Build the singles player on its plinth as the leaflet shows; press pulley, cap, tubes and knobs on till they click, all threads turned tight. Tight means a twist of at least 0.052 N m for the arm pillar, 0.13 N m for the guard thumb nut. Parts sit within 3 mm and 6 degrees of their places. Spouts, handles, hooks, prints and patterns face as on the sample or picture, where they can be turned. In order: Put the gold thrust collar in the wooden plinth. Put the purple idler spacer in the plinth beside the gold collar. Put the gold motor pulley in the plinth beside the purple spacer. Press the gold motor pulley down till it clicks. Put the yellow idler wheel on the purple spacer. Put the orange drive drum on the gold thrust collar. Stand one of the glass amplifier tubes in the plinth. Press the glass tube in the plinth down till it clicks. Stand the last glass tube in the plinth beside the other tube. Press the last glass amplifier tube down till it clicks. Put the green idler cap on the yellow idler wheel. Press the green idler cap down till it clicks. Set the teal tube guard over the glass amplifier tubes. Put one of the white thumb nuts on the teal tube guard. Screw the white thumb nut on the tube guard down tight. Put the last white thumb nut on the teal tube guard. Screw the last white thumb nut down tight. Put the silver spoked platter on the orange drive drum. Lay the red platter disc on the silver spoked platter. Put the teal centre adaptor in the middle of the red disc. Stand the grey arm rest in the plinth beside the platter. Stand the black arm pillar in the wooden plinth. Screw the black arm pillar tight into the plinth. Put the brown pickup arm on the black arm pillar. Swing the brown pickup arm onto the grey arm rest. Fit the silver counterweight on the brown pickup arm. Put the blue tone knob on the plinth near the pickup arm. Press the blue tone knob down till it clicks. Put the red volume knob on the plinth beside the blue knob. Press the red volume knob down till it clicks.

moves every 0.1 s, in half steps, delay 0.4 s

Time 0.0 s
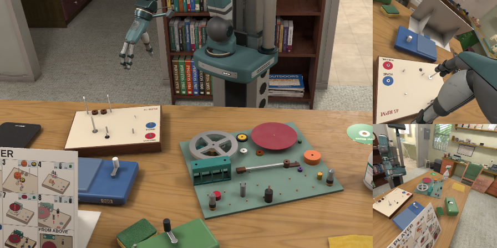C535 R447670588501600499436500423096t515488623i521606624m504606625e517603680

hold
R500496500
R500486500e500486500
R500474500e500472500
R500462500e500462500
R500454500e500460500
R500450500e500458502
R500452500e500458502
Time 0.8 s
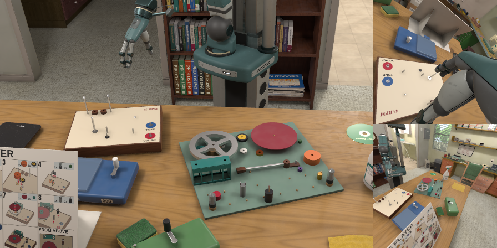C535 R447666588501600499436500423096t515488623i521606624m504606625e517600680

R500456500e500458500
R500458500e500458500
R500460500e500458500
R500460500e500458500
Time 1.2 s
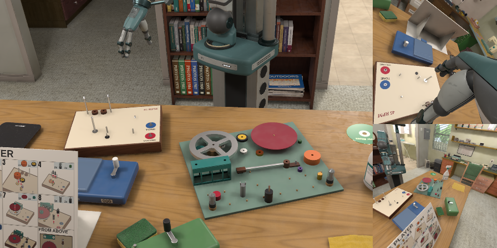C535 R447656588501600499436500423096t515488623i521606624m504606625e517591681

R500460500e500458500
R500460500e500458500
R500460500e500458500
R500458500e500458500
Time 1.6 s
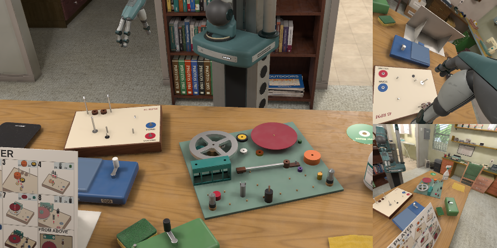C535 R447648588501600499436500423096t515488623i521606624m504606625e517584681

R500458500e500458500
R500460500e500458500
R500466500e500458500
R500478500e500466498
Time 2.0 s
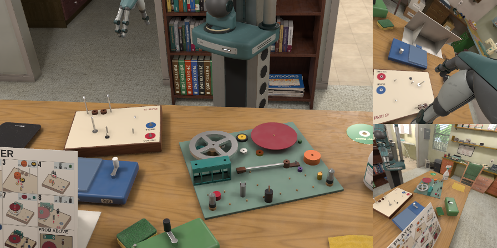C535 R447639588501600499436500423096t515488623i521606624m504606625e517575681

hold
hold
hold
hold
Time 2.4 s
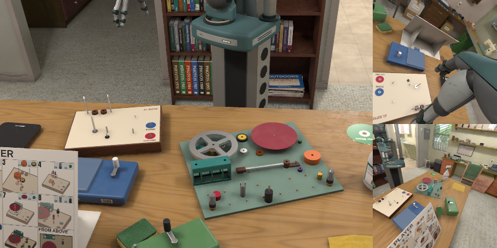C535 R447631588501600499436500423096t515488623i521606624m504606625e517564680

hold
R516508489500496500500t500505501i500495501m500494500
R534522475500492498500t500512501i500488501m500488500
R553534461498488498500i500486501m500488500
R568544452498486498500t500513500i500489500m500488500
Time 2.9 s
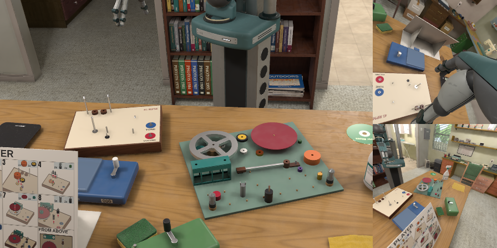C535 R447631588501600499436500423096t515488623i521606624m504606625e517564680

R575548446497484496500t500512500i500489500m500488500
R578548443497484496500t500513500i500489500m500488500
R580548443497484496500t500513500i500489500m500488500
R582548443497484496500t500511500i500489500m500488500
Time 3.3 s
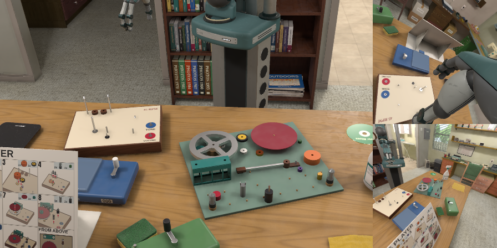C535 R453635583501600499440500420082t515498624i521594626m504596625e517564679

R580548443497484496500t500510500i500490500m500489500
R580550443497484496500t500503500i500494500m500495500
R582550443497486496500t500502500i500496500m500496500
R582548443497486496500t500499500m500499500
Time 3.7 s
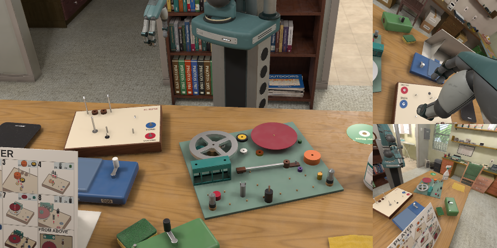C535 R469646571504600498450500413053t515513624i521581626m504582625e516565674

R580548443499486496500t500506499i500494499m500497499
R580550443499486496500t500503500i500500499m500499500
R580550443497488496500t500508499i500496499m500497499
R581548445497488496500t500500501i500503500m500501500
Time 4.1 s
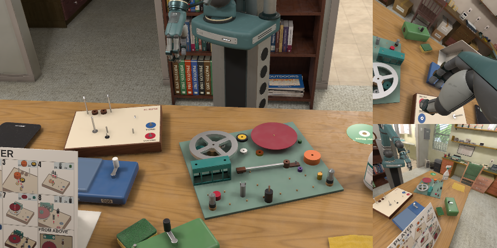C535 R486656559506600497461500408036t515520624i521571626m504572625e515567665

R581548445497488496500t500499500
R581550445499488496500i500503501
R578548443499490496500
R578548443497490496500
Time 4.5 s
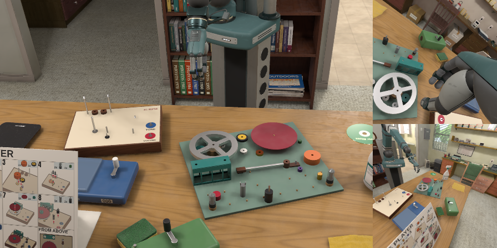C535 R502667547509600497470500405029t515525624i521568625m504570625e516571653

R579548445497490496500
R579550445499492496500
R575554448499494496500
R566558454497494496500
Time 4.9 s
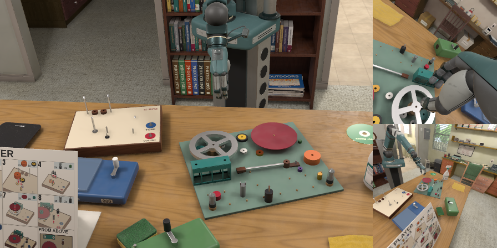C535 R519678535512599498479500402032t515524624i521571626m504571625e520579640

R548562466497496496500
R531564480
R514556491
R505542497498498500500
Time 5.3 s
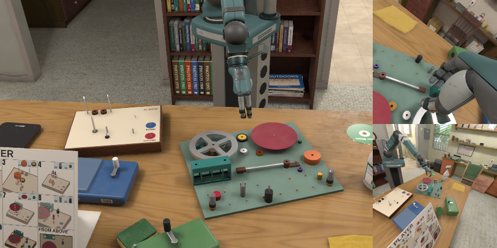C535 R538691522515599499486501401032t515524624i521570626m504571625e527592624

R500524500
R500508500500500500500
hold
hold
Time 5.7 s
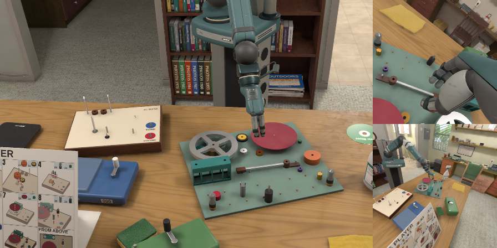C535 R543702518516599498487500401032t515524624i521570626m504571625e529599619

hold
Rt500496501i500505501m500502501
Rt500485502i501514502m500511502
Rt500473501i502526501m501523502
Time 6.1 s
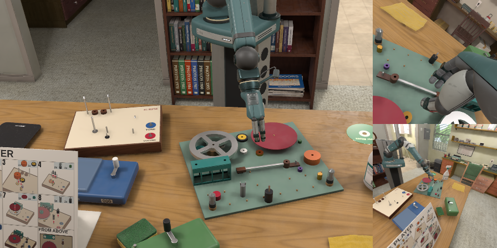C535 R544705518516599498488500401032t515524624i521570626m504571625e529601618

Rt500471498i502526498m502528500
Rt500478497m502524498
Ri501510497m501515498
hold
hold
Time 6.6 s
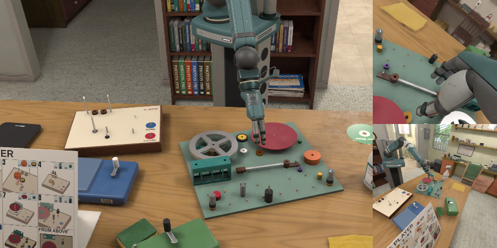C535 R544705518516599498488500401070t515504626i522591628m505587627e529600618

R498516502t500509501i500496500m500494500
R496536503t500512501i500488501m500488500
R496552501t500515501m500488500
R496556501t500512500m500488500
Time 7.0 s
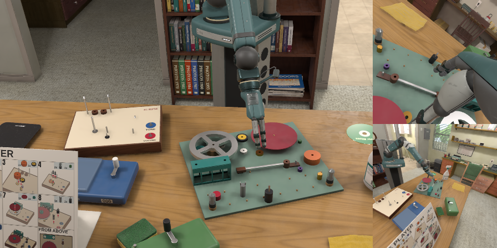C535 R544705518516599498488500401096t515488623i523604625m506606625e529600618

R496550503t500512500i500494499m500488500
R496536503t500513500i500491499m500488500
R496516501t500513500i500490500m500488500
R498504500t500511500i500489500m500488500
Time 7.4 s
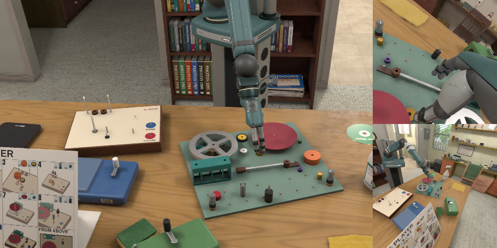C535 R543714518516599498488500401077t515502625i523592626m506595625e529604616

Rt500508500i500488500m500489500
Rt500502500i500489500m500495500
Rt500502500i500495500m500496500
hold
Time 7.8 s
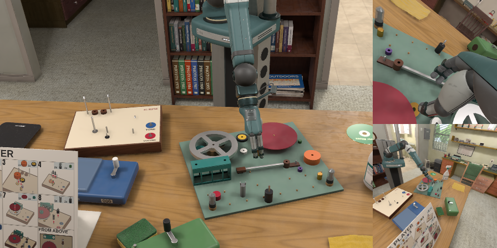C535 R542720519515599498488500401049t515517625i523583626m506580625e529609613

Rt501511498i500496499m500493498
Rt500504499i500497499m500498499
Rt500499500i500499500m501501500
hold
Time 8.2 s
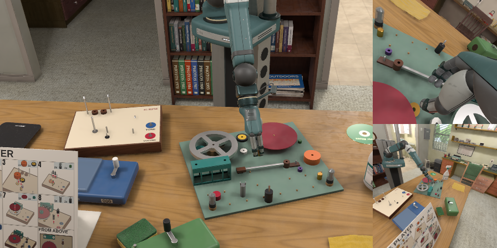C535 R542720519515599498488500401035t515522625i523571626m506571625e529609613

Rm500502501
hold
hold
hold
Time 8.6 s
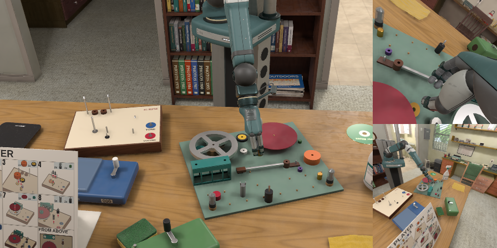C535 R542720519515599498488500401030t515525624i523570625m507570625e529609613

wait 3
R500516500
R500530500
R500536500
R500532502
R500526502
R498518500
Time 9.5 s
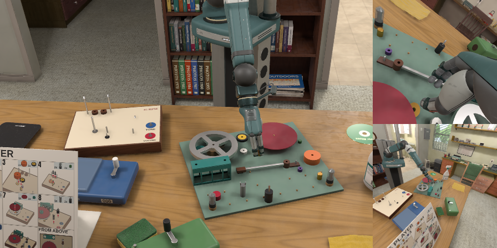C535 R542721519515599498488500401032t515523624i523570625m506570625e529609613

R493516497496502499500
R489514494489502498500
R486514493487502498500
R486514491487502498500t498503500
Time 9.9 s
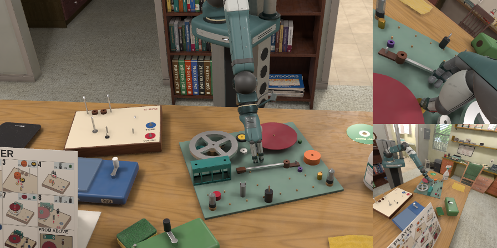C535 R543727519516599498488500401032t515523624i523570625m506570625e529614611

R484514493485502499500t497502500
R482514493485502499500t496500501
R482514491486502501500
R482512491488502500500t495496501
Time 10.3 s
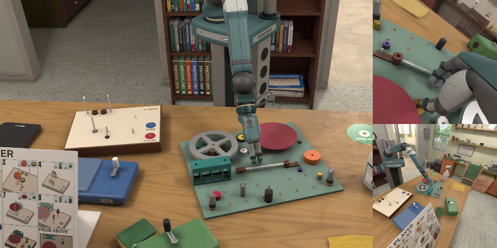C535 R541727517516598492486495401033t517522624i523570625m506570625e528614610

R484512493488502500500t496494501
R487508495490502500500t495492501
R491486496492502500500t499496501
R493470497
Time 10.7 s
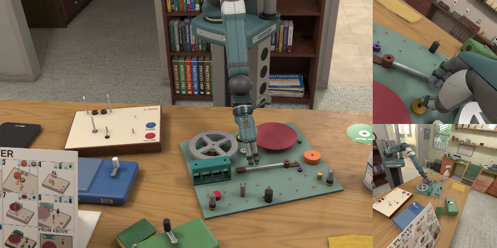C535 R538727515517597482485485402027t517528624i523570625m506570625e527614610

R498454498t501500500
R500450500t502501499
R500458500t502502499
R498470500
